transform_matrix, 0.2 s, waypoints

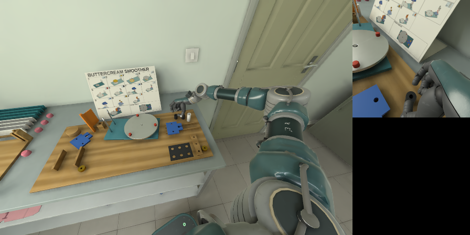R 576 -284 44, -14 45 -88, 96 29 0, 19, tips 17 23 106, 17 70 108, 7 44 75, -10 40 66, -22 39 59. Base. Head -29 46. Camera 124 -44 551, 61 -33 -72, -48 -88 0
matrix: -0.262 0.956 -0.135 0.576 0.842 0.294 0.452 -0.284 0.472 0.004 -0.882 0.044; gripper: 0.019; thumb: 0.017 0.023 0.106; index: 0.017 0.070 0.108; middle: 0.007 0.044 0.075; ring: -0.010 0.040 0.066; little: -0.022 0.039 0.059
base: 0.000 0.000 0.000
head: -0.501 0.801

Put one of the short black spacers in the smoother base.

matrix: -0.262 0.955 -0.136 0.577 0.842 0.295 0.452 -0.284 0.472 0.004 -0.882 0.030; index: 0.016 0.071 0.108; little: -0.021 0.039 0.059
head: -0.499 0.801
